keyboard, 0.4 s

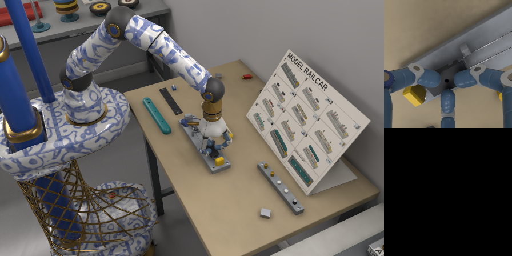R 39 908 892, 0 100 0, 59 0 81, 18, tips 0 -19 132, 15 8 131, -14 8 131. Base. Camera 950, -2 67 74, 100 3 0

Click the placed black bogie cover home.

> s1 x12 thumb 0 3 -1 index -4 -2 -2 middle 4 -3 -2
